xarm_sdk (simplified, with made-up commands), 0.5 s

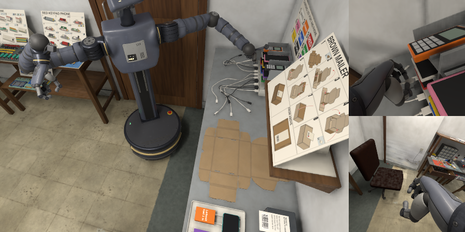R 420 -398 1182, 24 24 -94, 71 -71 0, 13, tips 17 28 106, 17 67 108, 6 43 74, -10 40 66, -22 39 60. L 171 799 861, 9 35 -93, 89 -44 -8, 2, tips 17 -34 106, 20 -57 109, 7 -45 62, -10 -43 56, -22 -42 50. Base. Camera 1212 -53 1804, -62 14 -77, 29 95 -6
right.set_servo_cartesian([419.7, -398.1, 1181.6, -180.0, -20.0, 45.1])
right.set_gripper_position(112)
right.move_thumb(17.1, 27.5, 106.1)
right.move_index(17.3, 66.9, 108.0)
right.move_middle(6.4, 43.4, 73.9)
right.move_ring(-10.3, 39.9, 66.1)
right.move_little(-21.7, 38.6, 60.0)
left.set_servo_cartesian([171.0, 799.4, 861.1, -175.1, -20.4, 62.0])
left.set_gripper_position(14)
left.move_thumb(17.4, -34.4, 106.2)
left.move_index(20.0, -56.9, 109.0)
left.move_middle(6.6, -45.0, 62.2)
left.move_ring(-10.3, -42.8, 55.6)
left.move_little(-21.8, -42.0, 50.5)
base.move(0.0, 0.0, 0.0)

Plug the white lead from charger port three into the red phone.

right.set_servo_cartesian([419.0, -398.8, 1181.5, -180.0, -20.0, 45.1])
right.set_gripper_position(115)
right.move_thumb(17.2, 27.0, 105.8)
right.move_index(17.3, 67.6, 107.2)
right.move_middle(6.4, 43.5, 74.1)
right.move_ring(-10.4, 39.9, 66.0)
right.move_little(-21.4, 38.6, 60.0)
left.set_servo_cartesian([170.9, 799.6, 861.9, -175.2, -20.5, 62.1])
left.set_gripper_position(0)
left.move_thumb(18.7, -44.4, 101.2)
left.move_index(20.0, -47.7, 102.9)
left.move_middle(6.6, -44.3, 62.7)
left.move_ring(-10.1, -42.5, 55.3)
left.move_little(-21.2, -41.1, 50.5)
base.move(-0.1, 0.0, 0.0)
